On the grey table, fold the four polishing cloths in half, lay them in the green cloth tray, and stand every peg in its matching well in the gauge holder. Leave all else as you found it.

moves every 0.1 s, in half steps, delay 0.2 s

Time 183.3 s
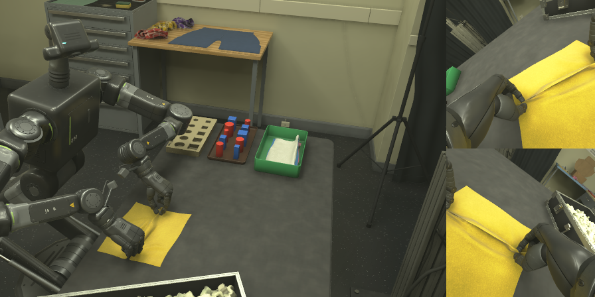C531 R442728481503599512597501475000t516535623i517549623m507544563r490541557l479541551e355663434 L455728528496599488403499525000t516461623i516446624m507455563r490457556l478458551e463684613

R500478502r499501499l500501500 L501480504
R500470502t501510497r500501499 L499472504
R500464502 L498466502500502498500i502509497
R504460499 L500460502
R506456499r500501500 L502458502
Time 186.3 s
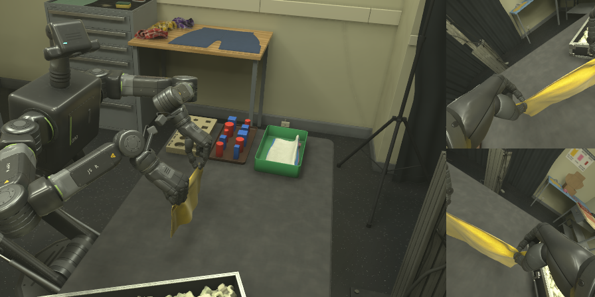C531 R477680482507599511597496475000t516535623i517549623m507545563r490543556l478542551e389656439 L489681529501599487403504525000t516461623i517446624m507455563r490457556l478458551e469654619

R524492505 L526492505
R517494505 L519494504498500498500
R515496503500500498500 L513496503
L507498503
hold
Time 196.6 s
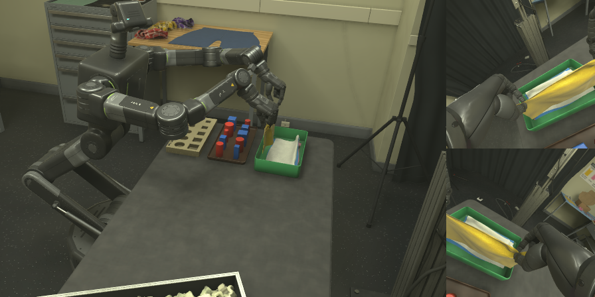C531 R550685607512599509596491474000t516535623i517549623m507545563r490543556l478542551e464656555 L561685655505599486404508526000t516461623i517446624m507455563r490457556l478458551e492660731

R495514503 L495514503
R495518503 L495518503
R496522501 L495522503
R496524501 L495524503
R496526501 L496522503
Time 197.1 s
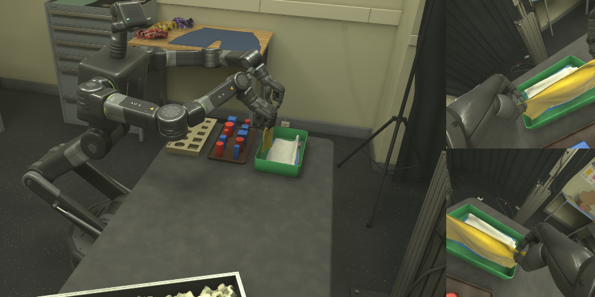C531 R549690608512599510596491474000t516535623i517549623m507545563r490543556l478542551e464658554 L560690656505599486404508526000t516461623i517446624m507455563r490457556l478458551e491663733

R496524499 L496524501
R496526499 L496526501
R496526499 L496526499
R498524498 L500524498500500498500
R502524498 L502522498
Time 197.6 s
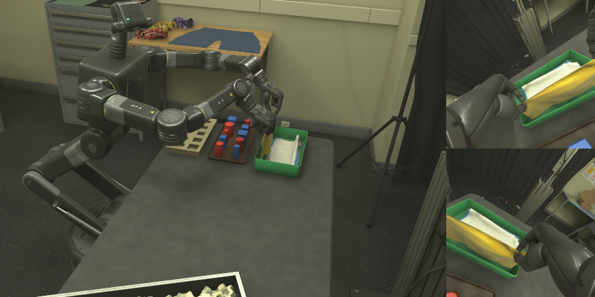C531 R549696609512599510596491474000t516535623i517549623m507545563r490543556l478542551e463662554 L560696657505599486404508526000t516461623i517446624m507455563r490457556l478458551e490666734

R509522494500500498500 L509520496500500498500e501504496
R515520495 L515520495499500496500
R519516492499500496500 L519516494
R519516494499500496500 L517516494499498496500
R517514492499500496500 L519514494
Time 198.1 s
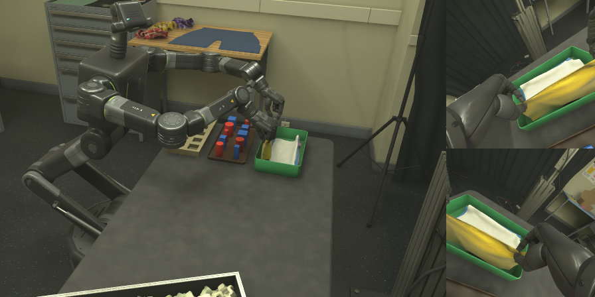C531 R552702608513599509596490474000t516535623i517549623m507545563r490543556l478542551e464665555 L563702656507599485404511526000t516461623i517446624m507455563r490457556l478458551e490668733

R517514494499500496500 L519514492499500496500
R519514492499500496500 L521512492499500496500
R521514494499500496500 L519512494499500496500
R521512492499500496500 L519512494499500496500
R519512492e505500513 L519514494499500496500
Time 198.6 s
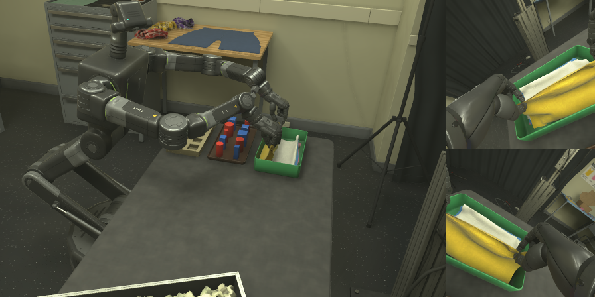C531 R558707606516598508596487474000t516535623i517549623m507545563r490543556l478542551e464667558 L569707654510598485404513525000t516461623i517446624m507455563r490457556l478458551e491670730

R519514492499500496500 L519514494499500496500
R519512494 L521512494
R519514494 L521512494
R521512492500500498500 L521512492499500496500
R521510492499500496500 L519512494
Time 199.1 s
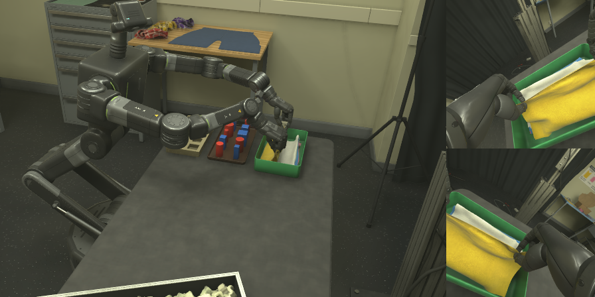C531 R564711605517598508596485475000t516535623i517549623m507545563r490543556l478542551e465668561 L575711653511598484404515525000t516461623i517446624m507455563r490457556l478458551e492672725

R519510492499500496500 L519510494499500496500
R519510494499500496500 L519510494
R519512492499500496500 L519510492499500496500
R519510492499500496500 L519510494
R517508494 L517508494499500496500
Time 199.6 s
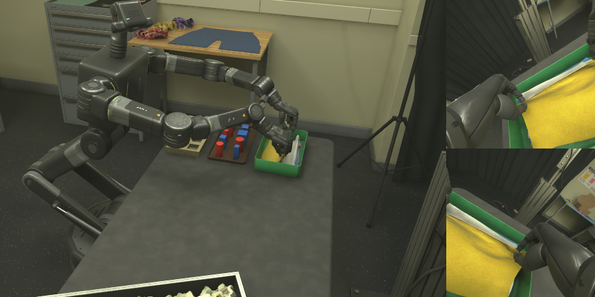C531 R569714603520598507595482475000t516535623i517549623m507545563r490543556l478542551e467670565 L581714651514598483405518525000t516461623i517446624m507455563r490457556l478458551e493674721

R513506495499500496500 L513506495
R511506496 L511506496499500496500
R509506496 L509504496
R507502496500500498500 L507502496
R505502495 L505500497500500498500
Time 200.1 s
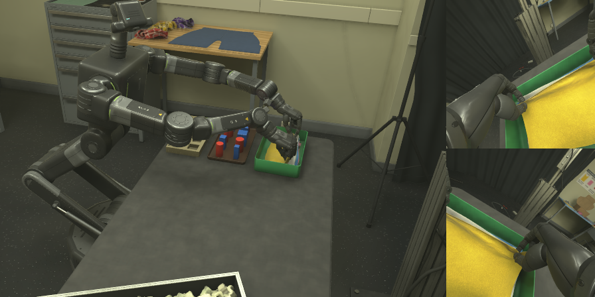C531 R573717602522597506595481475000t516535623i517549623m507545563r490543556l478542551e468670569 L585717650516597483405520525000t516461623i517445624m507455563r490457556l478458551e494675717

R504500497500500498500 L504498497
R500498498
hold
hold
hold
R500498498t501509498i501494498m500500501 L500498498t500492497i501508497m500500501l500501501
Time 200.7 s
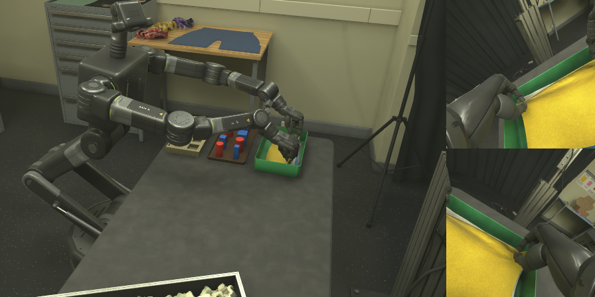C531 R574717602523597506595480475000t516535623i517549623m507545563r490543556l478542551e468671571 L586717650517597483406521525000t516461623i517445624m507455563r490457556l478458551e494675716

R502496498t500502500i500504501m500498503r500500503l500500502 L502496498t500500499i500499499m500502503r500501502l501502502
R502496498t499493501i498515502m500499506r500496506l501497505 L504496497t499510501i498490501m500503507r500501505l501502507
R502494498t500490501i498518502m500499506r500496507l501497507 L504494497t499514501i498487501m500501509r500502506l500501505
R504492497i498514501r500499506 L504492497i498488501m500499507l500501503
R504490497m500500502l500500504 L504490497i500495501r500500502l500500502
R504488497m499500502r500500502l500500502 L504488497m499499502r500500502
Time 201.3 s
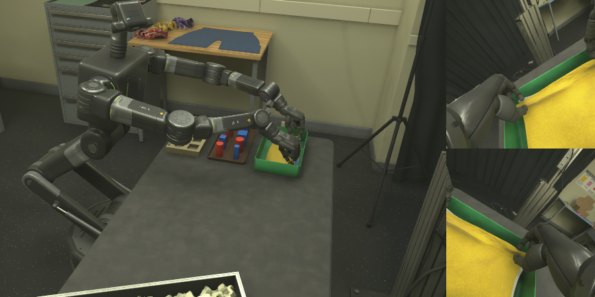C531 R575717602522597506595480475011t515528624i515565625m507544569r490539563l479539557e468670572 L587717649517597482405521525010t515471624i515435625m507457571r490459562l478460557e495675715

R502488498m499500502r500500501 L504486497r500500502l500500502
R502484498m500500502 L502482498m500500501r500500502
R500482498m500500502 L500482498r500500502
R500478498m500500502 L500480498l501500501
R498476498i500499500m500500502 L500478498r500501501
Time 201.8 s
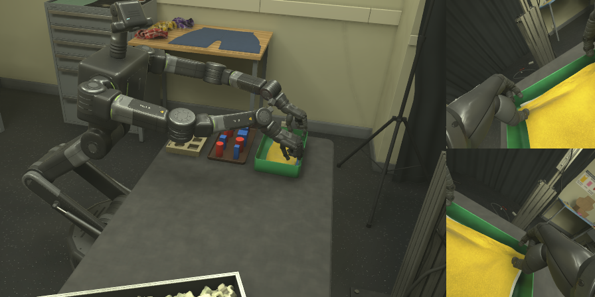C531 R577714601522597506595480475016t515525624i515569625m506543572r490540566l479539560e469669573 L588714649517597482406521525016t515475624i516432626m506456574r490459565l478461559e495673713

R498474498 L498474498
R496476499 L496474499
R498476498 L498474498
R496478499 L498478498e504486497
R496478499 L498478498
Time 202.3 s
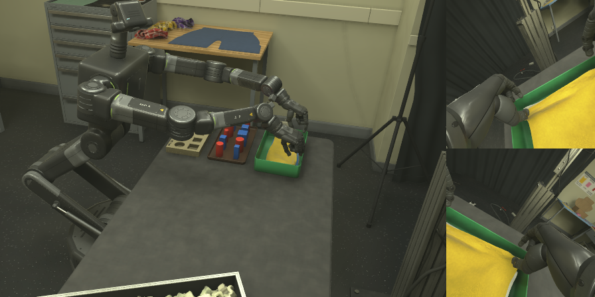C531 R577709601523597506595480475016t515525624i515568625m506543574r490540566l479539560e469666573 L589709649517597482406521525016t515475624i516432626m506456574r490460566l479461560e496671713

R494480499 L496480501
R494480499 L494480501
R492482500e501488496 L492480502
R490482500 L490482500
R488482500 L488482500502500502500
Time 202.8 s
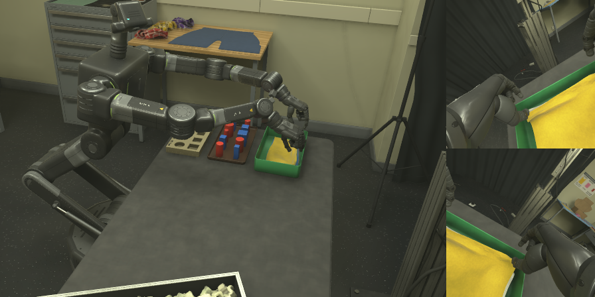C531 R577704601523597506595480475016t515525624i515568625m506543574r490540566l479539560e469664571 L588704649517597482406521525016t515475624i516432626m506456574r490460566l479461560e496668715

R484482501502500502500 L486482501
R482484502 L484482501500500502500
R482484502501500504500 L482484504
R482484502 L482484504500500502500
R480484504500500502500 L482486504
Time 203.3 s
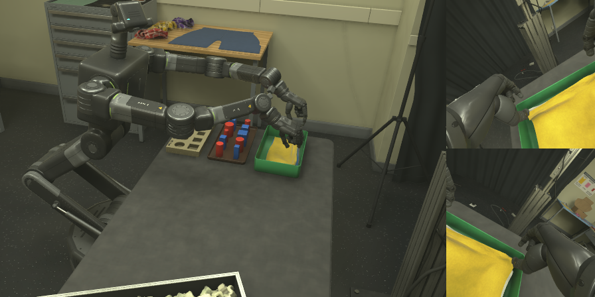C531 R574701602522597507595480475016t515525624i515568625m506543574r490540566l479539560e469662568 L586701650516597483405520525016t515475624i516432626m506456574r490460566l479461560e496667717

R476486503502500502500 L480486504501500504500
R476486503 L478484504
R476486503501500504500 L476484505501500504500
R475486505501500504500 L474486503
R472488504501500504500 L475488505503500504500
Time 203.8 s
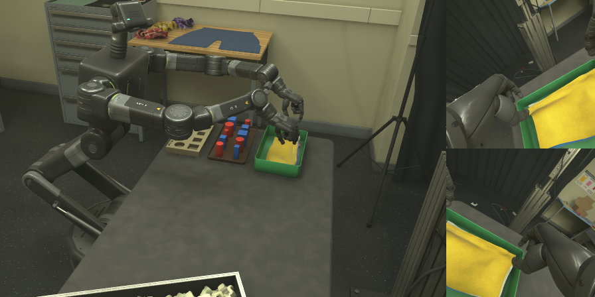C531 R569698603520598508595482475016t515525624i515568625m506543574r490540566l479539560e467662564 L581698651514598484405518525016t515475624i516432626m506456574r490460566l479461560e495666721

R472490504 L476490505
R475490505501500504500 L476490503501500504500
R476492503 L476492505501500504500
R476492505501500504500 L477492507
R476494505e496494491 L478494504500500502500e498492511
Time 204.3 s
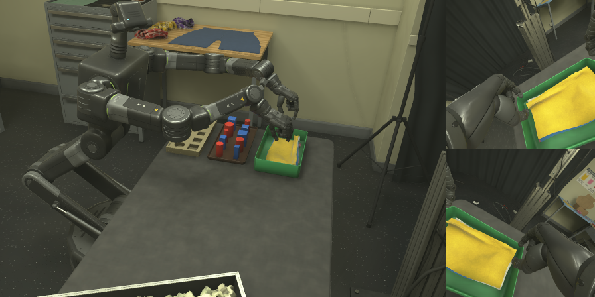C531 R563695604517598508596486474016t515525624i515568625m506543574r490540566l479539560e466661560 L575695653511598485404515525016t515475624i516432626m506456574r490460566l479461560e494665725

R478494502502500502500 L480494502501500504500
R480496502502500502500 L482494504
R482498502501500504500 L484496501
R486498503 L486496503500500502500
R488496502500500502500 L488496500
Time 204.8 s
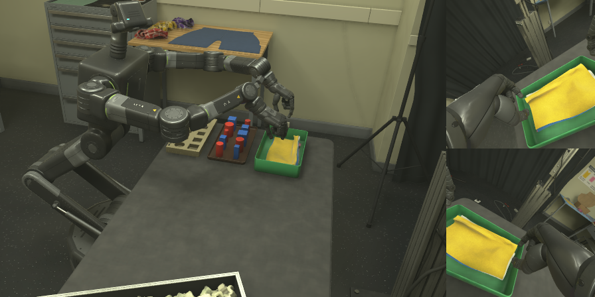C531 R557695606515598509596488474016t515525624i515568625m506543574r490540566l479539560e465660557 L570695654509599485404512525016t515475624i516432626m506456574r490460566l479461560e493664728

R488496500 L488496502
R490496500
L494498501
hold
R498498498
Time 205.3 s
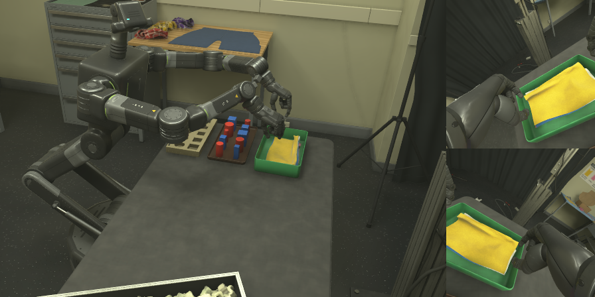C531 R556694606514599509596489474016t515525624i515568625m506543574r490540566l479539560e465660556 L569694655508599485404511525016t515475624i516432626m506456574r490460566l479461560e492664729

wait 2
B498502500
B493509500
B484520500
L495494505500500500500 B476531500
B469540501
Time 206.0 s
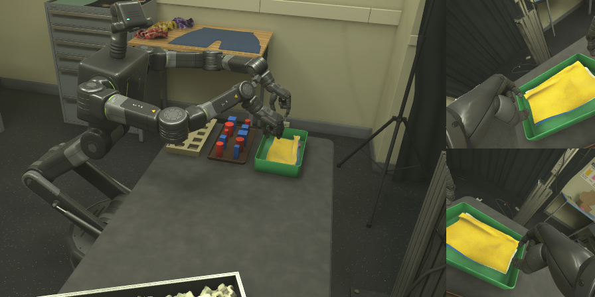C531 R554695609514599510596489474016t515525624i515568625m506543574r490540566l479539560e463660560 L567695657507599486404511525016t515475624i516432626m506456574r490460566l479461560e490664733

B464546501
B459551501
B459552500
B459551500
B462548500
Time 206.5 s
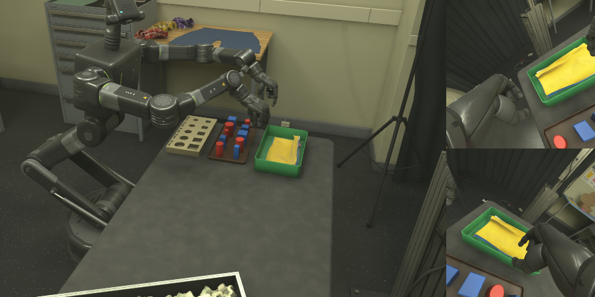C531 R541694638514599509596489474016t515525624i515568625m506543574r490540566l479539560e451660588 L554694687508599486404511525016t515475624i516432626m506456574r490460566l479461560e478664761

B466543501
B473535501
B479526500
B487516500
hold
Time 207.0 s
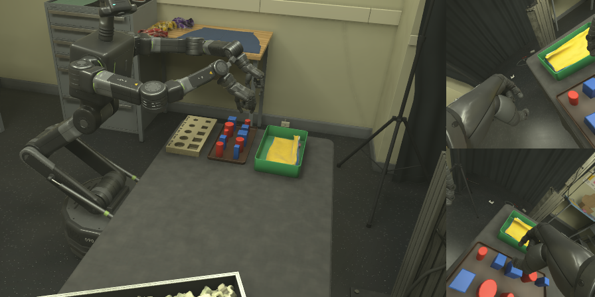C531 R530694663514599509596489474016t515525624i515568625m506543574r490540566l479539560e440660612 L543694712507599485404511525016t515475624i516432626m506456574r490460566l479461560e467664784

hold
hold
hold
hold
hold
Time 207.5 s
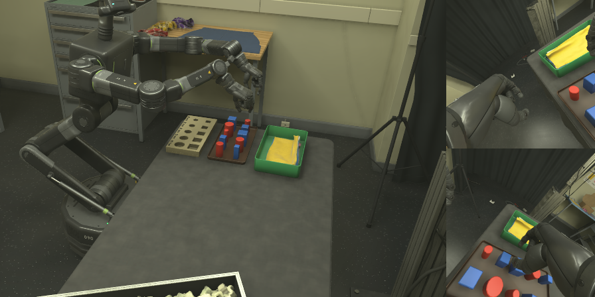C531 R530695663514599509596489474016t515525624i515568625m506543574r490540566l479539560e439660613 L543694712507599486404511525016t515475624i516432626m506456574r490460566l479461560e466664786

hold
hold
hold
hold
hold
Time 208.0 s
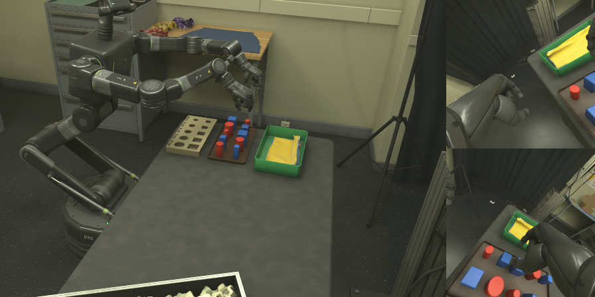C531 R530694664514599509596489475016t515525624i515568625m506543574r490540566l479539560e439660614 L543694712507599486404511525016t515475624i516432626m506456574r490460566l479461560e466664786

Rt499498501i500504501m500500503
Rt499488502i501515502m499501516
Rt499475501i504525501m498519539
Rt500469498i508529498m498548545
Rt501476496i506521497m500558530
Rt501487497i504511497m502537510
Rm502520500
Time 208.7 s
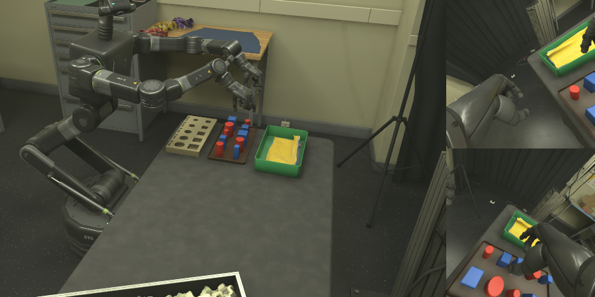C531 R530694664514599509596489475076t515496625i521599626m504576622r490540566l479539560e439660614 L543694712507599486404511525016t515475624i516432626m506456574r490460566l479461560e466664786

hold
Ri501503499
Rm500501500
hold
Rt500508501i500498500m500496500 L496496501
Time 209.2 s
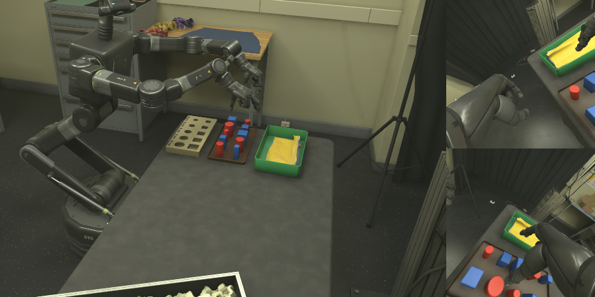C531 R530694664514599509596489475096t515488623i523603625m506607625r490540566l479539560e439660614 L543694712507599486404511525016t515475624i516432626m506456574r490460566l479461560e466664786

R497498496t500514501i500492500m500491500 L491496508502504500500
R498500492498500502500t500515501i500490500m500488500 L487494517502508500500
R498504488t500513500i500492499m500488500 L480490531502512502500
R497506484496500503500t500512500i500491499m500488500 L471488540504516501500
R496508480497500505500t499507500i500489500m500488500 L465486550506522501500
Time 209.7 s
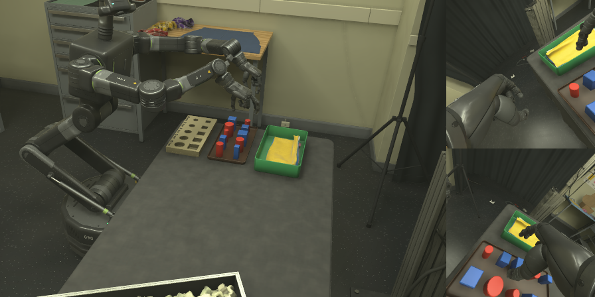C531 R530695663513599509596490475076t515503624i523593626m506596625r490540566l479539560e439660613 L541694714507599486405511529016t515475624i516432626m506456574r490460566l479461560e465664790

R498508478497500505500i500499500m500499500 L462486555506524501500
R498510478497502505500t500508500i500499500m500499500r500500499l500500499 L461484559506524501500
R498510478497502505500t500502500i500497500m500497500r500500501l501500500 L461486559507524503500
R498510480497500507500t500501500i500498500m500497500r499500500 L463484557507524503500
R500508478497500505500t501506499i500495500m500494499r500500498l500501498 L461486557507524503500
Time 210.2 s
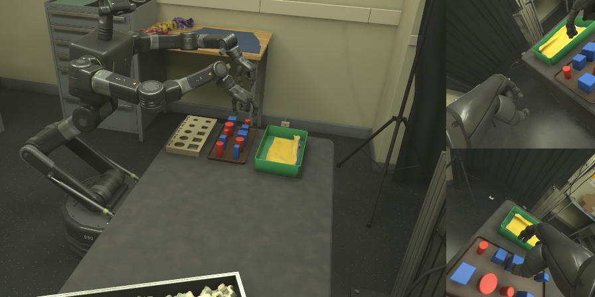C531 R530698657509599506596493474054t515516624i523584625m506585625r490540566l479539559e439661612 L532691730504600491413508548016t515475624i516432626m506456574r490460566l479461560e457663803

R500510478497500505500t500499500i501500500m500499500r500500501l499500500 L461484559506524501500
R498510478495500505500t500504500i500497500m500497500r501500500l500500499 L461484559506524501500
R498510478495500505500t500495501i500499500m500500501r500500501l500500501 L461486557507524503500
R498508478497502505500 L462486555507524503500
R498508478497502505500t500496500 L466486552506522501500
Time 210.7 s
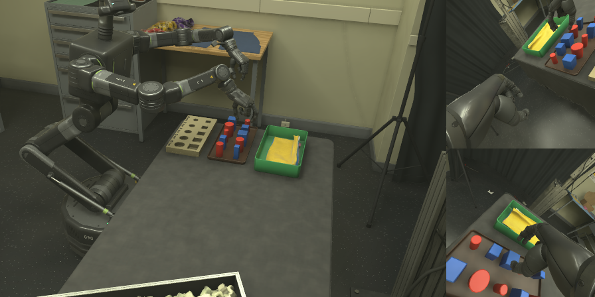C531 R529701653504600502597497474048t515517624i524581625m506580625r491540566l478539559e438661612 L523688744502600496423504564016t515475624i516432626m506456574r490460566l479461560e448661814

R498506482497500505500 L468488545504520501500
R497504486 L474490534504516501500
R498502490498500502500 L484492522502510502500
L492494510
hold
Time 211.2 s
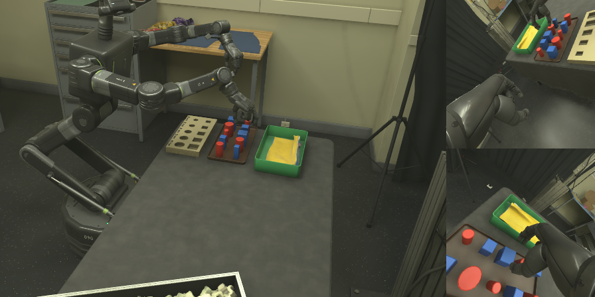C531 R529703648500600500597500474052t515513624i524580625m506581626r490540566l478539559e438662612 L516686755501600500435501576016t515475624i516432626m506456574r490460566l479461560e442660819

hold
R498498500
R496504501500498500500
R496514503502496500500
R496524503502494498500
R496532503500492498500
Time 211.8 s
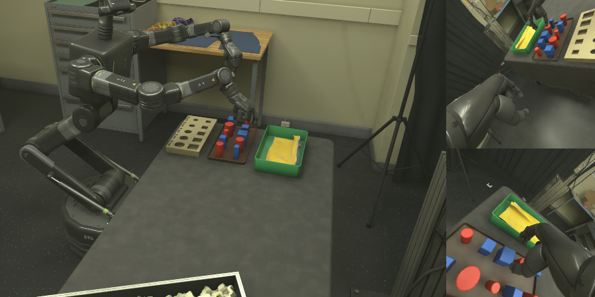C531 R529704648500600500597500475052t515513624i524580625m506581626r490540566l478539559e438662612 L516686756500600500436500577016t515475624i516432626m506456574r490460566l479461560e442660819

R496534501500494500500
R498536500500496500500e498512502
R498536500
R498532498
R498528498
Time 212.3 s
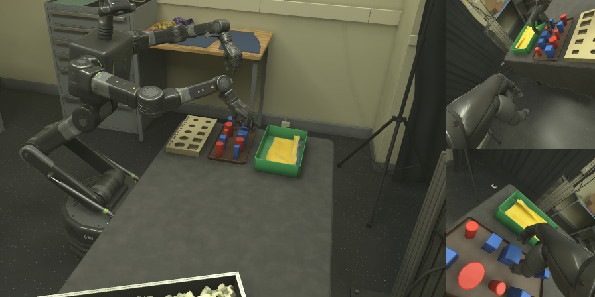C531 R529713649500600500598500479052t515513624i524580625m506581626r490540566l478539559e437666611 L516685756500600500436500577016t515475624i516432626m506456574r490460566l479461560e442660819

R498520498
R498510500
R498502498
hold
hold
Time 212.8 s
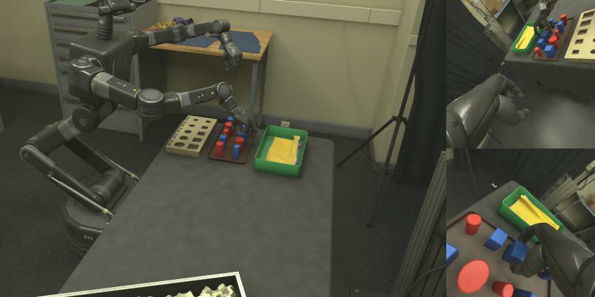C531 R529718649500600500598500479052t515513624i524580625m506581626r490540566l478539559e437669612 L516686756500600500436500577016t515475624i516432626m506456574r490460566l479461560e442660819

Rt500505500i500495500m500494500
hold
Rt500505500i500495500m500494500
Rt500504500i500495500m500494500
Rt500504500i500495500m500494500
Rt500499500i500495500m500494500
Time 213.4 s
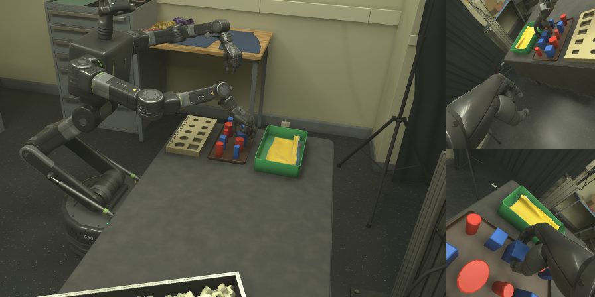C531 R529718649500600500598500479041t515518625i524575626m506574626r490540566l478539559e437669612 L516686756500600500436500577016t515475624i516432626m506456574r490460566l479461560e442660819

Ri500494500m500499499
Rt500504500i500499500m500498499
Rt500512498i500499499m500496498r500500498l501500499
Rt501518497i499496499m500493498r500500497l501500497
Ri499494499m500492498r500500497
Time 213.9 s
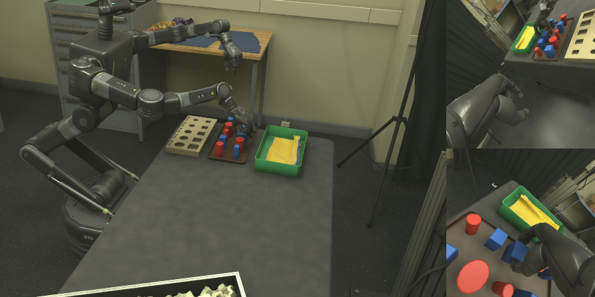C531 R529718649500600500598500479037t515518625i524570626m506570625r490540566l478539559e437669612 L516686756500600500436500577016t515475624i516432626m506456574r490460566l479461560e442660819

Ri499492498m500491497r500500497l501500497
Rr500500497
Rr500500497l500500498
Rt501516497i500494499r500500497l500500498
hold
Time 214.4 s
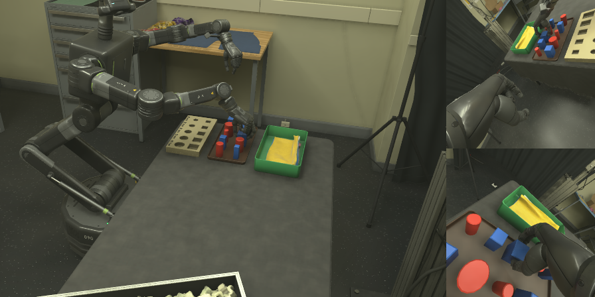C531 R529718649500600500598500479035t515520625i523570625m506570625r490540561l479539555e437669612 L516686756500600500436500577016t515475624i516432626m506456574r490460566l479461560e442660819

Rr500501498l500501498
hold
R498490498
R498482498r499501499l500501499
R498468498
R498460500
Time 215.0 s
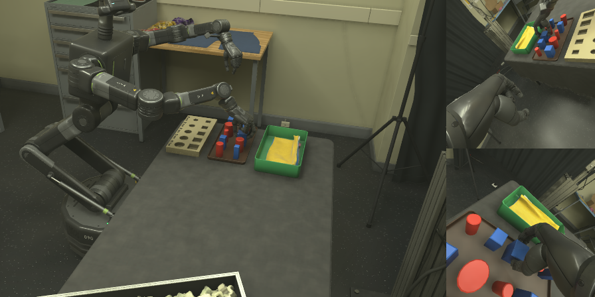C531 R529717649500600500598500479035t516520625i524570625m507570625r490541557l478541552e437669612 L516686756500600500436500577016t515475624i516432626m506456574r490460566l479461560e442660819

R498452500r500501499l500501499
R494448499
R485442495
R473440489
R460452484e485476464
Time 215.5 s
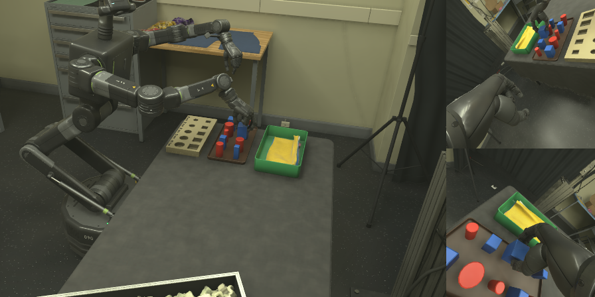C531 R528706649500600500598500479035t516520625i524570625m507570625r490542556l478542551e437664610 L516686756500600500436500577016t515475624i516432626m506456574r490460566l479461560e441660819

R451466479 Le502492500
R443484479500500502500
R443490479
R440498475
R437500472500502502500 L498498500
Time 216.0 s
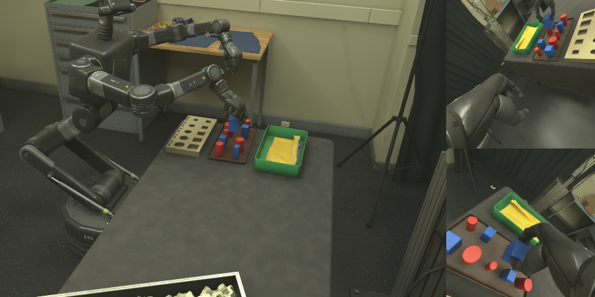C531 R517699645500600500598500479035t516520625i524570625m507570625r490542556l478542551e431661599 L516685756500600500436500577016t515475624i516432626m506456574r490460566l479461560e441659820

R435500472
R433498473
R431500473e454500454
R433500473e454498456
R436500474e456498462
